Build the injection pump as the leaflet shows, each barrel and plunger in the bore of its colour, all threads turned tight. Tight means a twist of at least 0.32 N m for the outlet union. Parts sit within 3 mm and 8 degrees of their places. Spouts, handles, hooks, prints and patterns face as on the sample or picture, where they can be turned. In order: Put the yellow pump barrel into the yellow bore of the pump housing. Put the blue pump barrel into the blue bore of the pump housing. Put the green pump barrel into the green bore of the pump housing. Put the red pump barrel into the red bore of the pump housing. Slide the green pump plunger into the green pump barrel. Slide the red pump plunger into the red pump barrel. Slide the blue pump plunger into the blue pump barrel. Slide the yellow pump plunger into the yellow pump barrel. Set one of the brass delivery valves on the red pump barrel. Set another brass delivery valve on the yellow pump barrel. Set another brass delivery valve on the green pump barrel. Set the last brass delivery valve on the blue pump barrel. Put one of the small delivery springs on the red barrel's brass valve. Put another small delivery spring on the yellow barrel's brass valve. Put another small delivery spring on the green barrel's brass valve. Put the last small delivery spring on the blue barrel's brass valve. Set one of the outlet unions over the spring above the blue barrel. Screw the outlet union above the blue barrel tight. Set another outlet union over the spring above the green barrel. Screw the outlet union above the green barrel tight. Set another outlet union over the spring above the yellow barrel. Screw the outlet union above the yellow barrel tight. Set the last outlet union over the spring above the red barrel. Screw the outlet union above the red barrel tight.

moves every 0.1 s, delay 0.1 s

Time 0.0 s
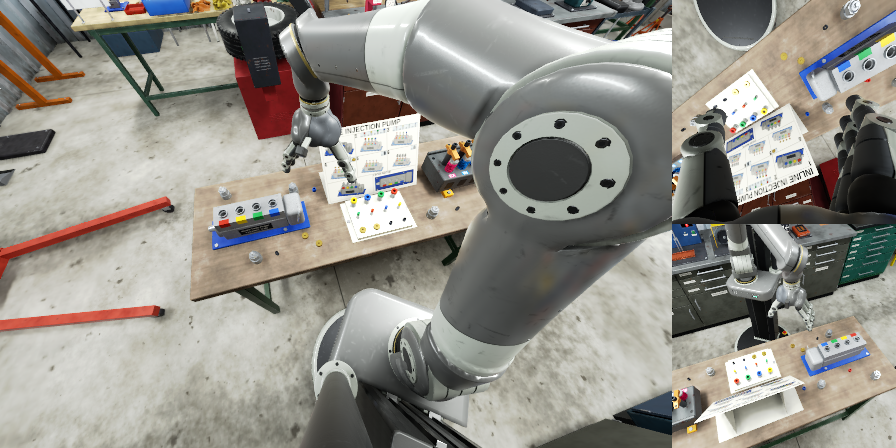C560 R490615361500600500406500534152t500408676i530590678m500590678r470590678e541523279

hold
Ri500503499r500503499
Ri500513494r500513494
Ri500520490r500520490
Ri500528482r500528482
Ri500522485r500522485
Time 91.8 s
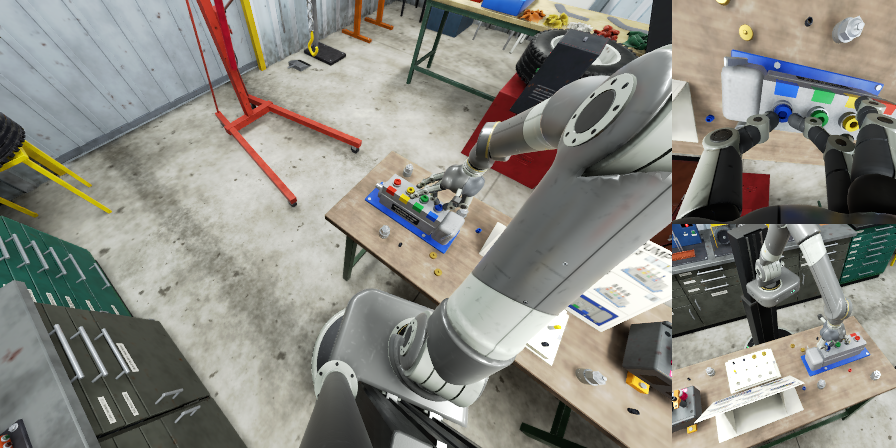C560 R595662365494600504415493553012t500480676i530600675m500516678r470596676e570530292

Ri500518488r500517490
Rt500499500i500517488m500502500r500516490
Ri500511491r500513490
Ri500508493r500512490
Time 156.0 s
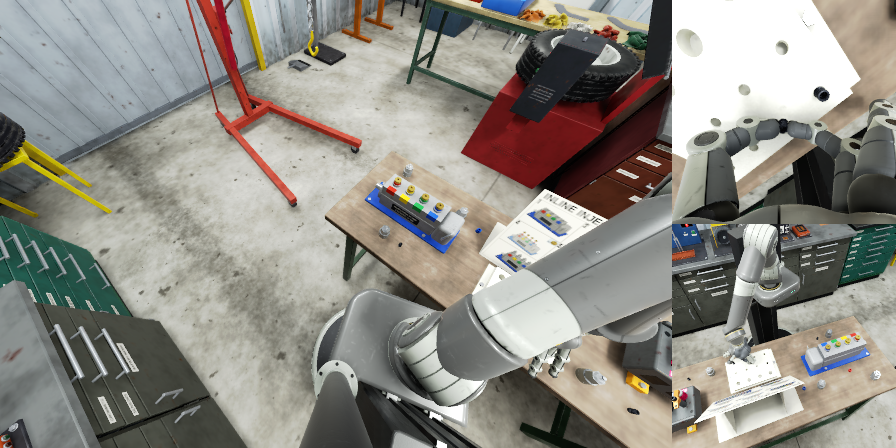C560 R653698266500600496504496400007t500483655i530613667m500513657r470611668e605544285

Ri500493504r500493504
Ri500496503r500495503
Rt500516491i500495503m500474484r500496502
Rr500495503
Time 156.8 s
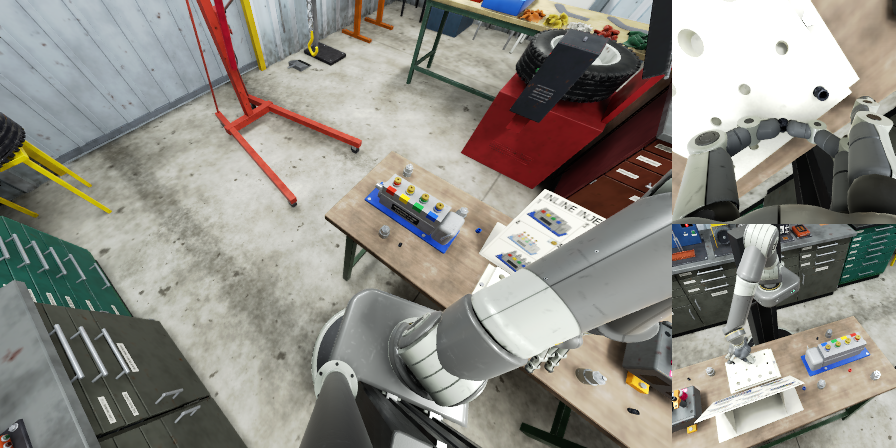C560 R653697266500600496504496400006t500483656i530601674m500513659r470600674e604543285

hold
hold
hold
hold
hold
hold
hold
hold
hold
hold
hold
R500497500m500474481
hold
R500497500
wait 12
R500497500
R500496500
hold
hold
hold
hold
hold
hold
hold
hold
hold
hold
hold
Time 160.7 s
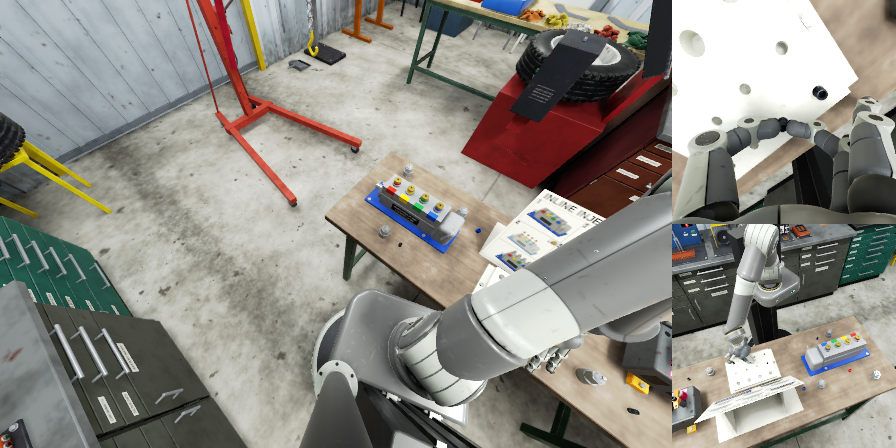C560 R653697266500600496504495400006t500483657i530603674m500513659r470600675e604543285

hold
hold
hold
R500496500
hold
hold
hold
hold
hold
hold
hold
hold
hold
hold
hold
hold
R500496500
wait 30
R500496500
hold
hold
hold
hold
hold
hold
hold
hold
hold
hold
hold
hold
R500496500
hold
hold
hold
hold
hold
hold
R500495500
hold
R500496500
hold
hold
hold
hold
hold
hold
hold
hold
hold
hold
hold
R500495500
hold
hold
Rt500519489m500471479
hold
hold
hold
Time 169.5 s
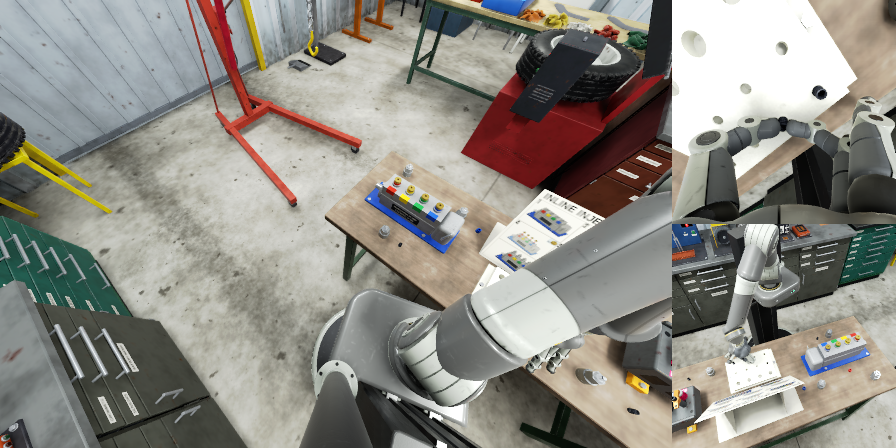C560 R653696266500600496504495400006t500484658i530603674m500513660r470600675e603543285

hold
hold
hold
hold
hold
hold
hold
hold
R500496500
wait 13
R500498500
R500500499t500514491i500504497m500477484
Rt500505498i500502499m500491496
Rt500499500i500501500m500500501
Rt500498500m500502500
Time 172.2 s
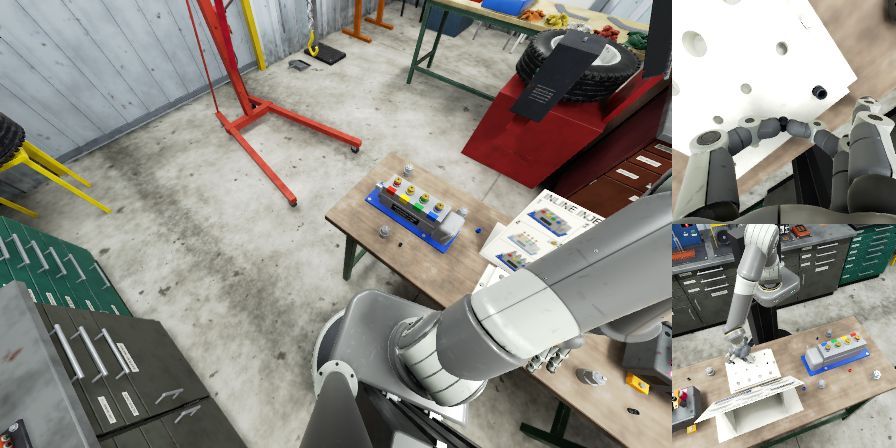C560 R653696266501600496504496400006t500483658i530602674m500513660r470600675e604543285

Rt500497499m500503499
Rt500496499i500499500m500504499
Rt500495499i500511493m500506499r500512493
Ri500514491r500514491
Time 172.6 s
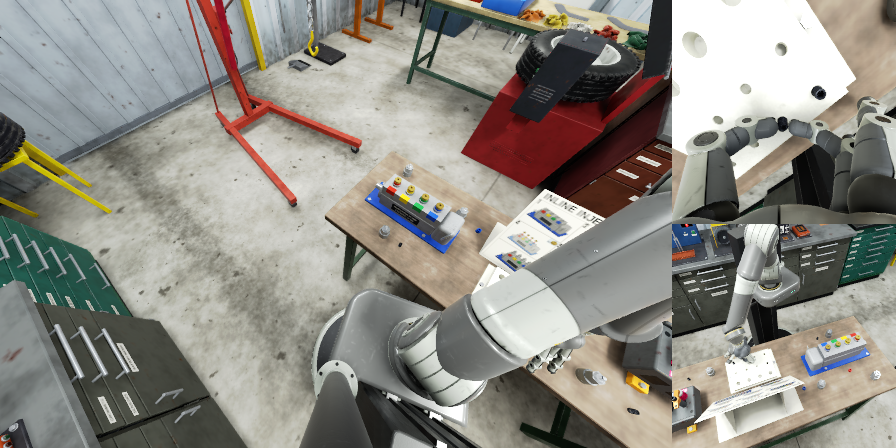C560 R653696265501600496504496400013t500480658i530603674m500516660r470600675e604543285

Rt500498500i500513491m500503500r500513492
Rt500501500i500508494r500513489
Rt500501500i500508493r500513490
Ri500508493
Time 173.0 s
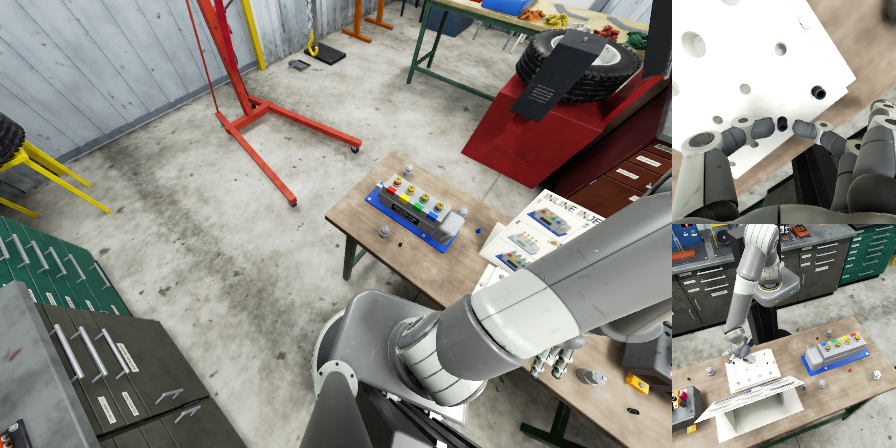C560 R653696265500600496504496400021t500476658i530616664m500521660r470614666e604543285

R500501500
R500503500r500502498
R500504500i500505496
R500503501i500505496r500501499
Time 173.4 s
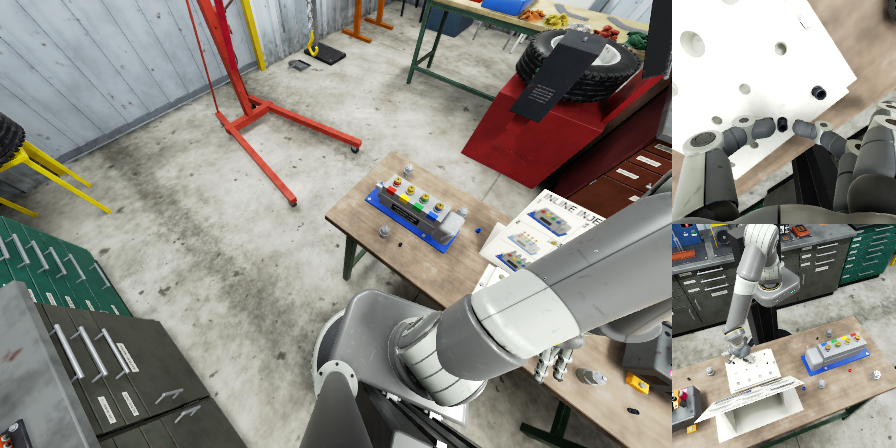C560 R653696265500600496504496400020t500477658i530620661m500521660r470623658e604543285

hold
Rt500503501m500496500
Rt500504501i500501499m500495500
R500501499m500495500
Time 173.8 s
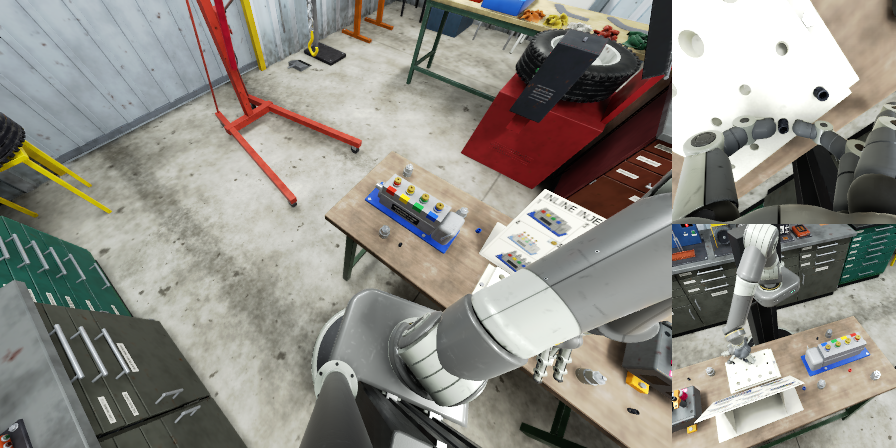C560 R653697266500600496504496400019t500478657i530623658m500520660r470624657e605543285

Rt500504500m500495500
Rm500495500
Rt500498500m500499499
Rt500505497i500499500m500489494r500497503
Rt500511493i500496503m500479486r500493506
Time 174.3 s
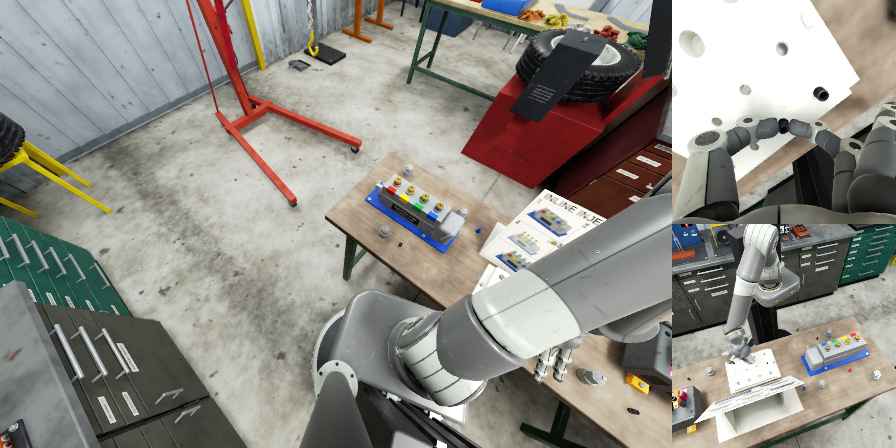C560 R653697266500600496504496400010t500481657i530623659m500515660r470624657e605543285

Rt500517490i500493506m500473481r500493506
Ri500493505r500492506
Rt500517490i500495504m500473482r500492506
Ri500495503r500492506
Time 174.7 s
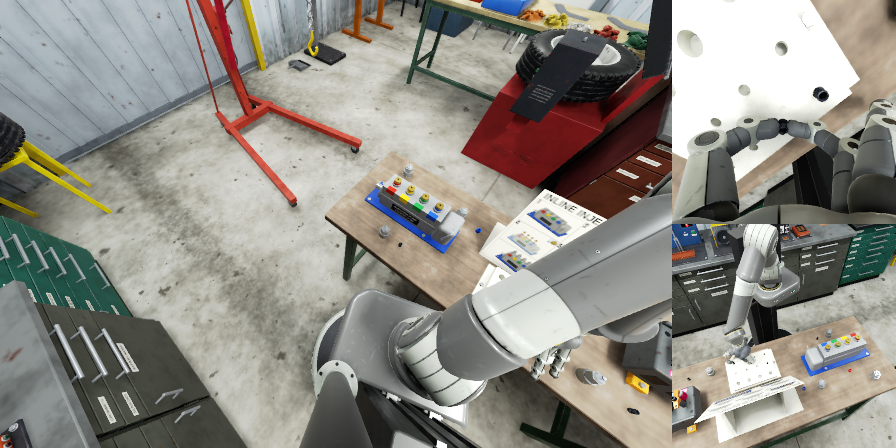C560 R653697266500600496504496400006t500483656i530613667m500513659r470616664e605544285

Ri500494504r500492505
Rt500517490r500492505
R500498500i500494504r500492505
R500497500r500492505
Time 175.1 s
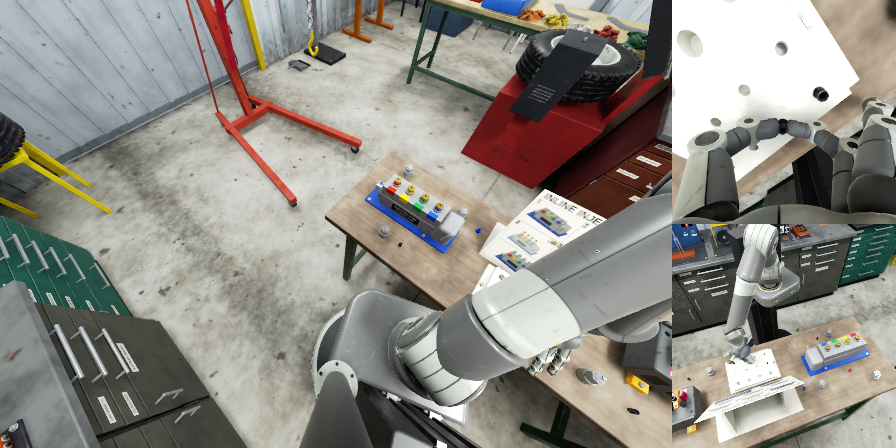C560 R653697266500600496504496400006t500483656i530607671m500513659r470607670e605544285

R500497500r500492504
hold
Ri500500499
Ri500501499r500496501
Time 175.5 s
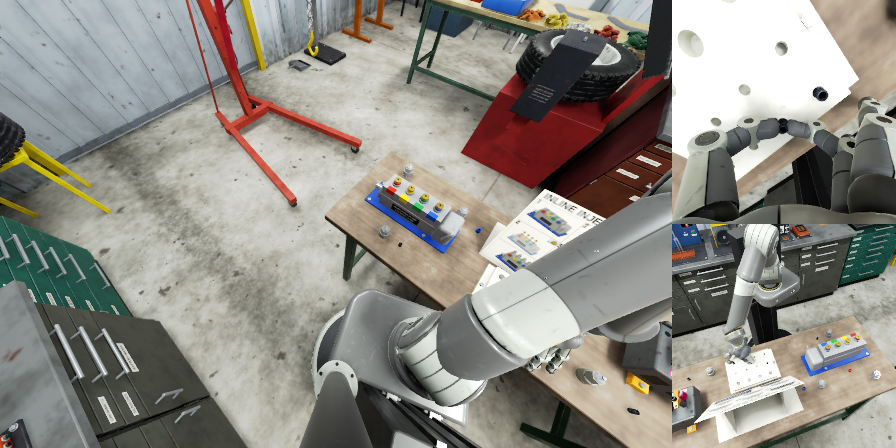C560 R653697266500600495504495400006t500483657i530603673m500513660r470598675e604543285

R500497500i500499500
Ri500496502
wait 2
Ri500497501
hold
Ri500497501
Ri500497501
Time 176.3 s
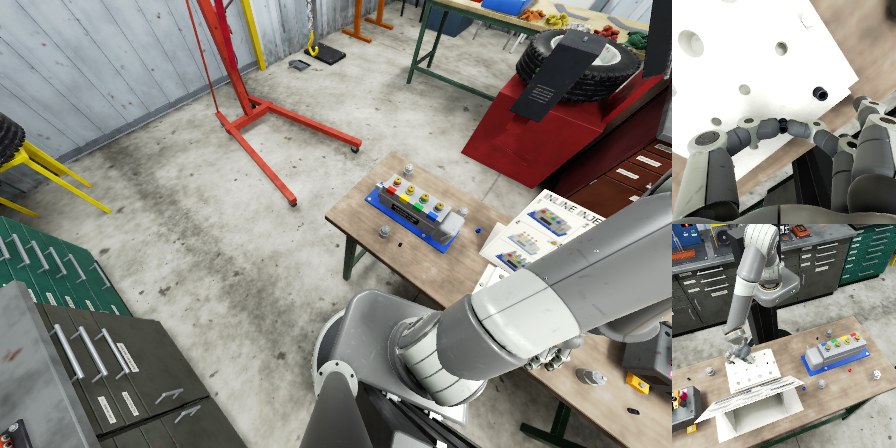C560 R653697266500600495504495400006t500483657i530596676m500513660r470594676e604543285

hold
hold
R500497500
hold
hold
hold
hold
hold
hold
hold
hold
R500497500
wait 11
R500497500
hold
hold
hold
hold
hold
hold
hold
hold
R500498500
R500500500t500513492m500478486
Rt500505498m500492496
Rt500499500m500500501
Rt500498500m500502500
Rt500497500m500503500
Rt500496499m500503499
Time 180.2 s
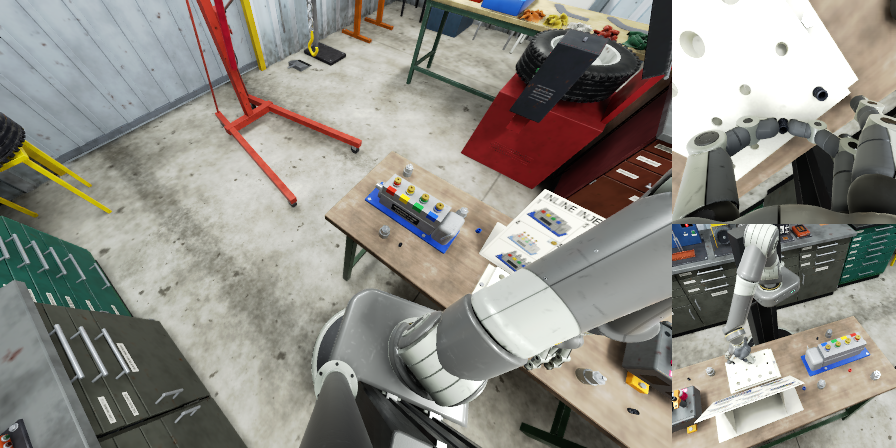C560 R653697266501600496504496400010t500481658i530595676m500515661r470594676e604543285

Rt500494500i500514493m500506499r500513493
Rt500496500i500520489r500517491
R499500500t500499501i500522486m500503500r500522488
Ri500516489r500515491
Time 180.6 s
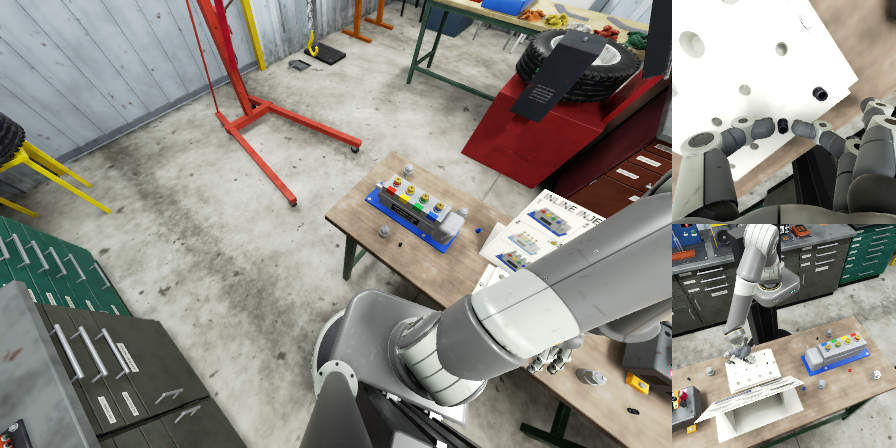C560 R653697266500600496504496400020t500476657i530609669m500520660r470607670e604543285

Ri500511491r500512491
Ri500507494r500507494
R500501500r500505496
Ri500505496r500505496
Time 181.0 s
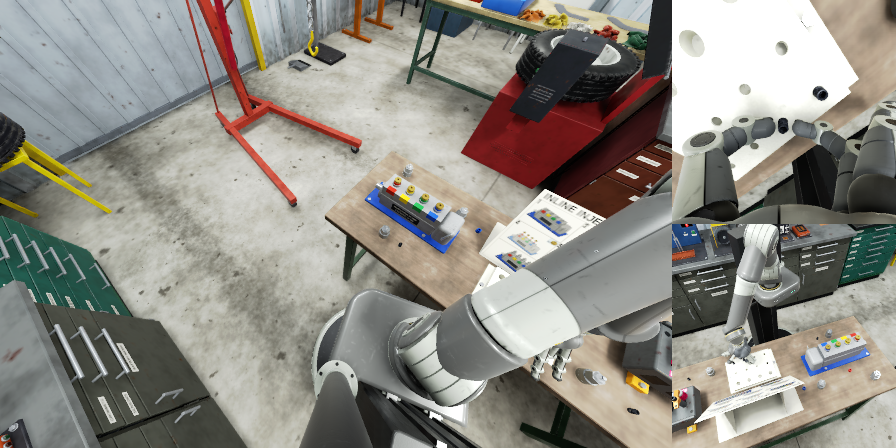C560 R653697266500600496504496400020t500477658i530620661m500520660r470619662e604543285

Ri500505496r500504496
Rt500504500m500496500
R500501500t500505500m500495500
Rm500495500
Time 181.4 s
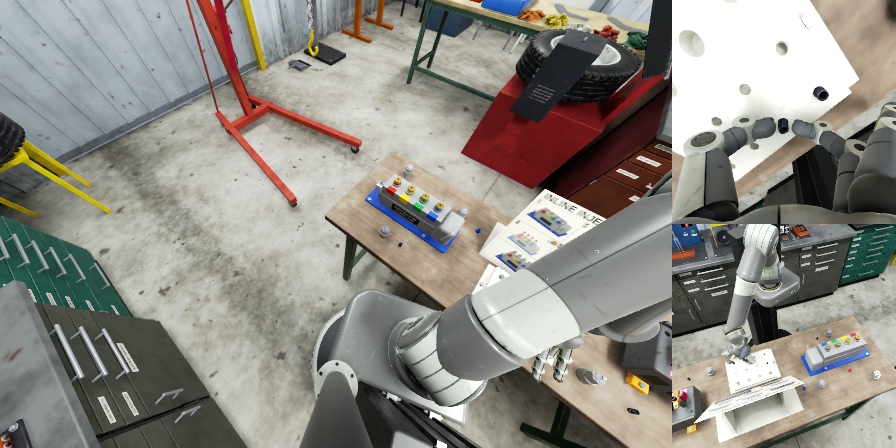C560 R653697266500600496504496400017t500479658i530624658m500519660r470621660e604543285

Rt500504500m500495500
Rm500495500
Rt500501499m500495497
R500501499t500508495i500497503m500485490r500501499
Rt500514491i500493506m500475483r500497502
Rt500516490i500493506m500474482r500494505
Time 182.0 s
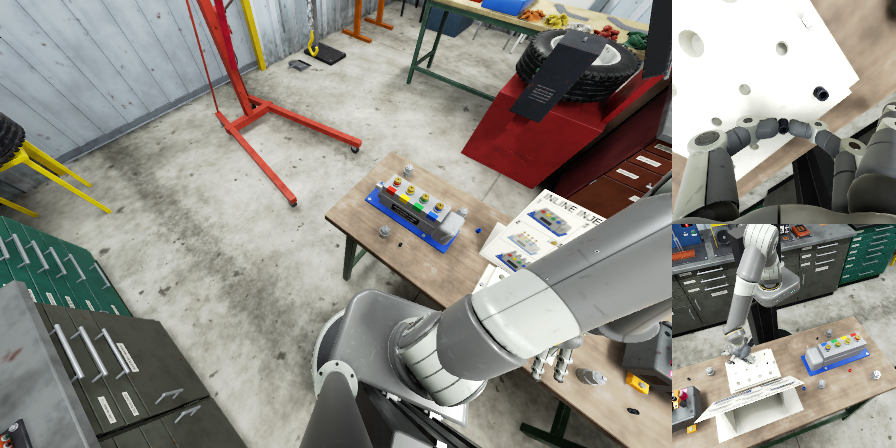C560 R653697266500600496504496400008t500482657i530624657m500514659r470620661e605543285

Rt500517490i500492506m500473482r500493505
Ri500492506r500495503
Ri500492506r500496503
Ri500492505r500494504
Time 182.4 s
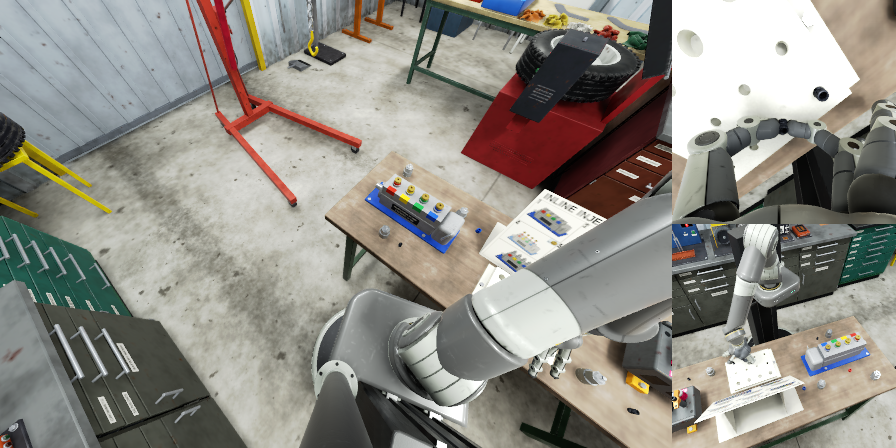C560 R653697266500600496504496400006t500483656i530615665m500513659r470611668e605544285

Ri500492505r500493504
R500498500i500493504r500497502
R500497500i500493504r500498501
R500497500i500493503r500497501
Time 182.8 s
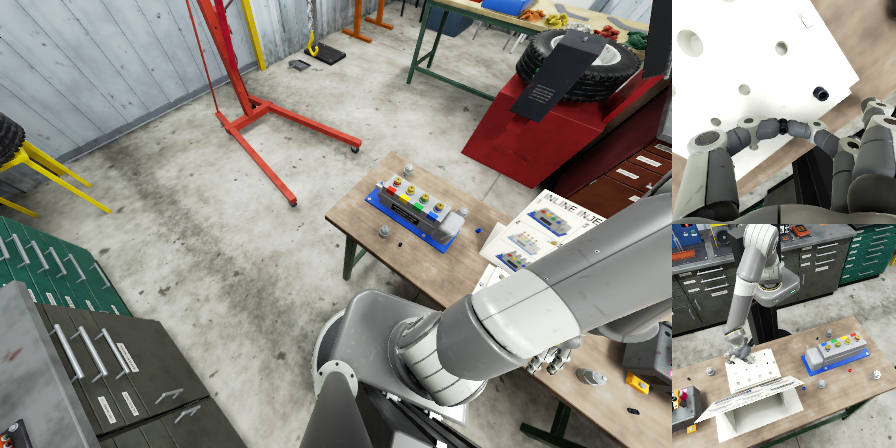C560 R653697266500600496504496400006t500483657i530606671m500513659r470604672e604543285

R500497500i500495503r500498501
R500497500i500495502r500497501
Ri500495502r500496502
Ri500497501r500496502
R500497500t500517489i500498501r500496502
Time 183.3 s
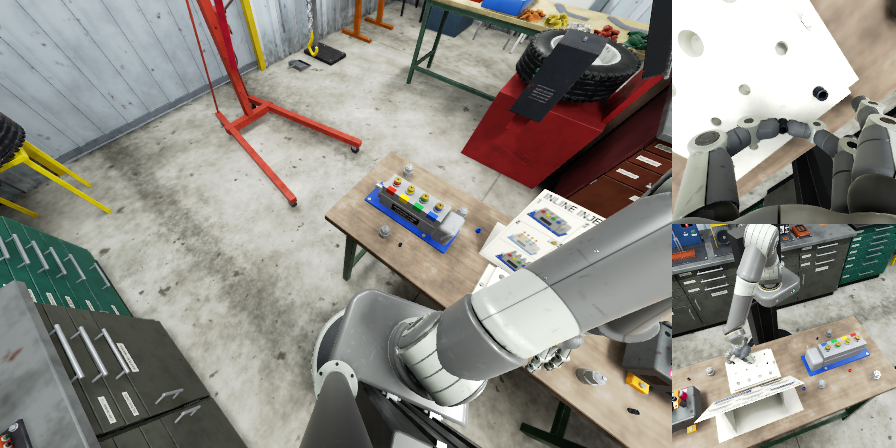C560 R653697266500600495504495400006t500483657i530595676m500513659r470600674e604543285

hold
hold
hold
Rr500498501
hold
hold
hold
hold
R500497500
hold
hold
hold
hold
hold
hold
hold
R500496500
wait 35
R500497499
hold
R500497498
R500497497
hold
R500497497
hold
hold
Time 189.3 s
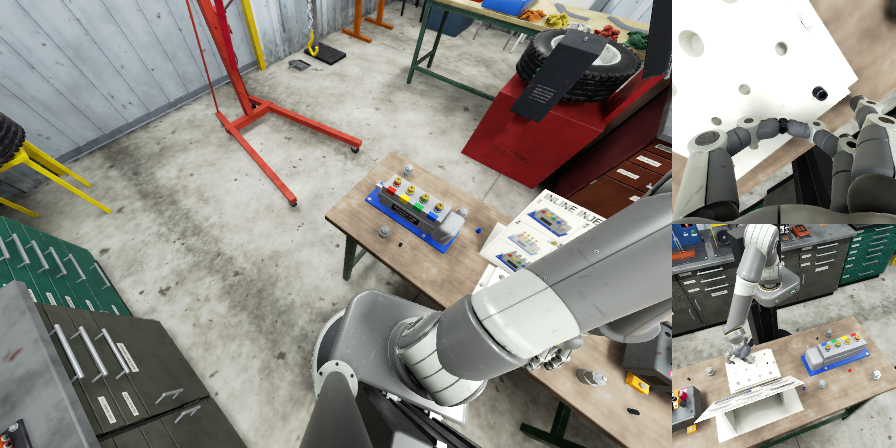C560 R653697265500600495504495400006t500483657i530595676m500512660r470596676e604543285

hold
hold
hold
hold
hold
R500497498
R500497499
R500497500
R500497502
R500497503
R500497503
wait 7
R500497501
R500497500
hold
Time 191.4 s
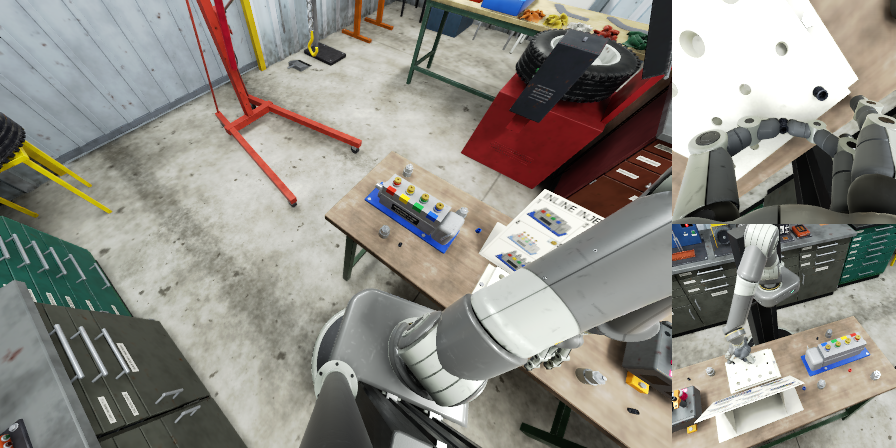C560 R653697266500600495504495400006t500483657i530595676m500513660r470596676e604543285

R500497500
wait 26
R500497499
R500497497
R500497496
R500497495
R500497495
R500497494
hold
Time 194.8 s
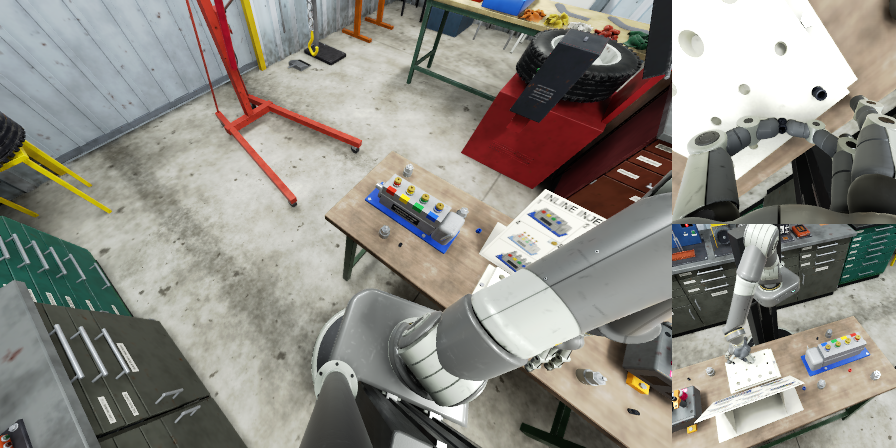C560 R653697265500600496504496400006t500482658i530595676m500512660r470596676e604543285

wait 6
R500497497
R500497500
R500497502
R499497504
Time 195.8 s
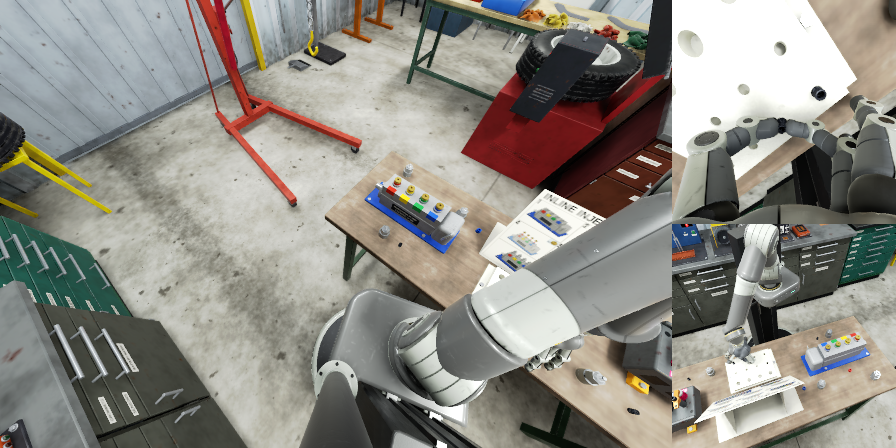C560 R653697265500600495504495400006t500482658i530595676m500511660r470596676e604543285

R499497505
R499497507
hold
hold
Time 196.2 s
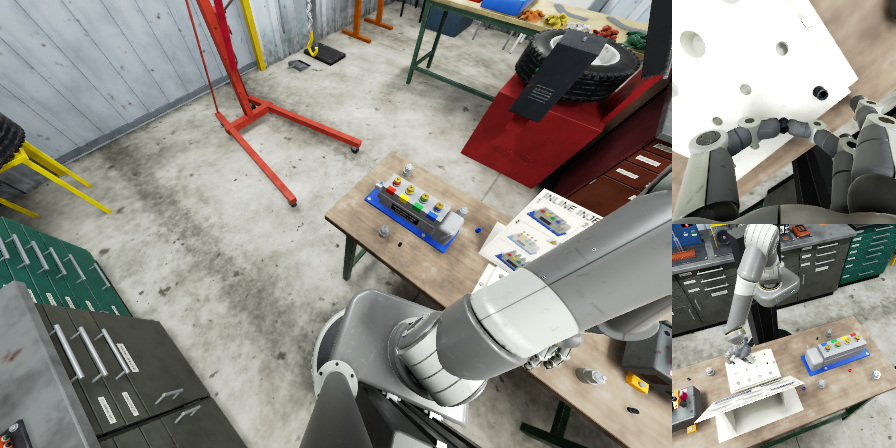C560 R653697266501600495504495400006t500484657i530595676m500514660r470596676e603543286

Rm500471479
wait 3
R500497505
hold
hold
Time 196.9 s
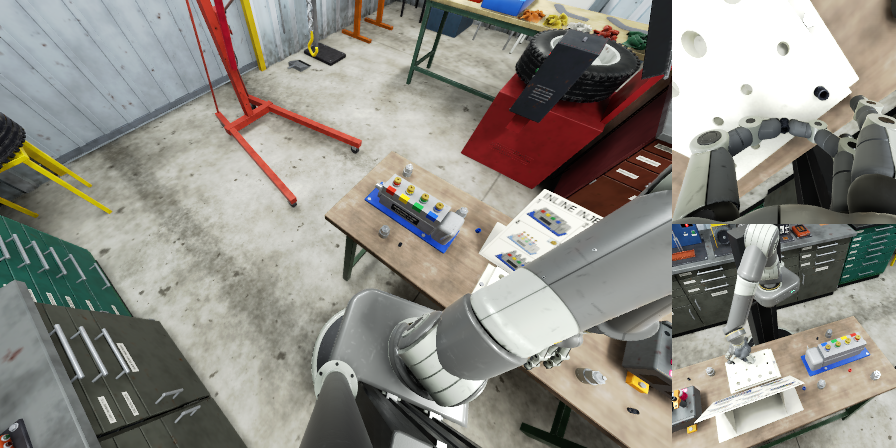C560 R653697266500600495504495400006t500485657i530595676m500514661r470596676e604543286

R500497502
R500497499
R500496499
hold
hold
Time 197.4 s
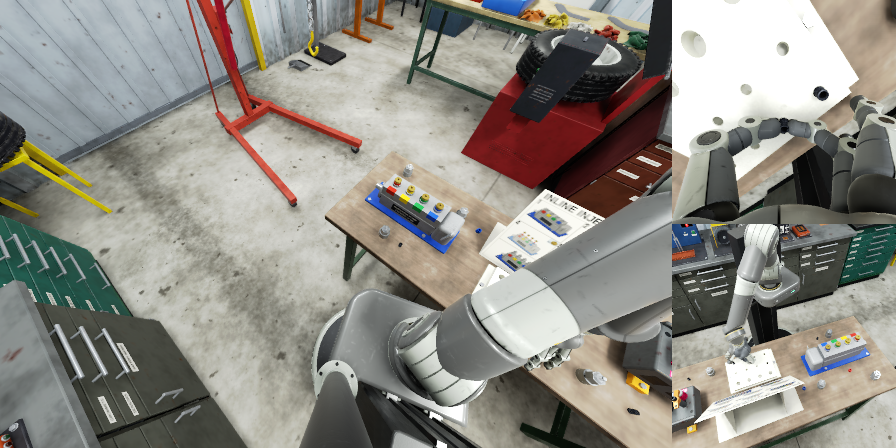C560 R653697266500600496504496400006t500484657i530595676m500514660r470596676e604543285

hold
hold
R500497499
hold
hold
hold
hold
hold
hold
hold
hold
hold
hold
hold
hold
hold
hold
hold
R500496500
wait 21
R500497498
R500497496
R500497495
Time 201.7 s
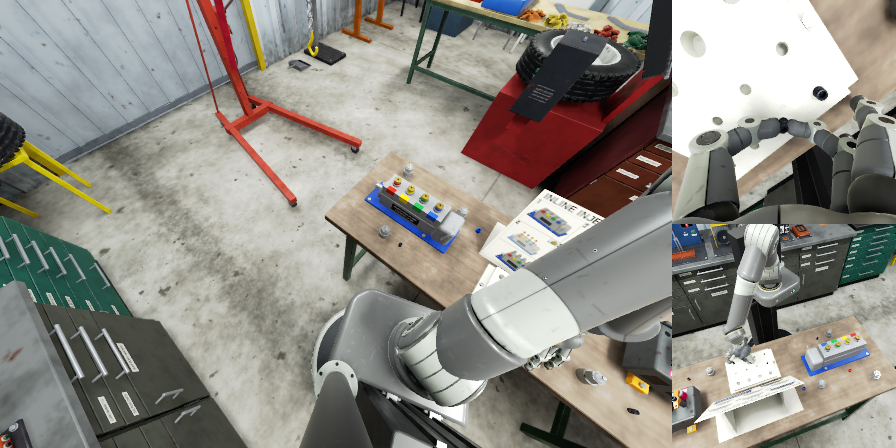C560 R653697266500600496504496400006t500484657i530595676m500513660r470596676e604543285

R500497494
R500497493
R500497492
hold
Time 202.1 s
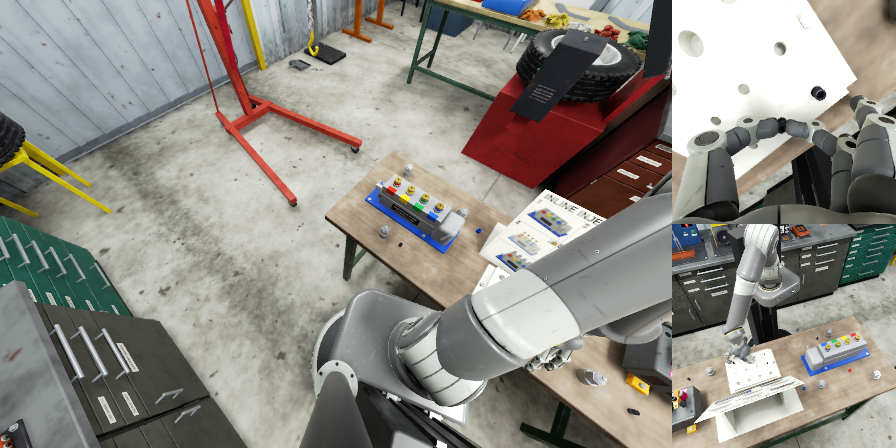C560 R653696265500600496504496400006t500482658i530595676m500511660r470596676e604543284

hold
Rm500476481
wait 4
R500497496
R499497499
R499497501
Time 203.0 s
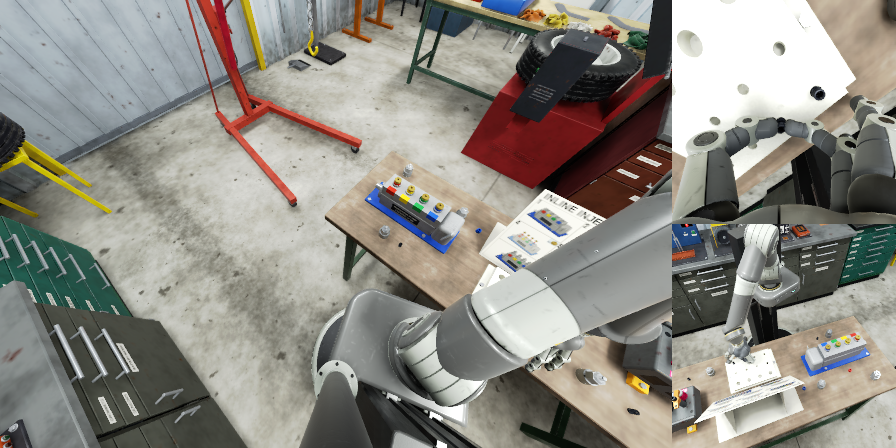C560 R653696265500600495504495400006t500481658i530595676m500510660r470596676e604543285

R499497504
R499497505m500474480
R499497507
hold
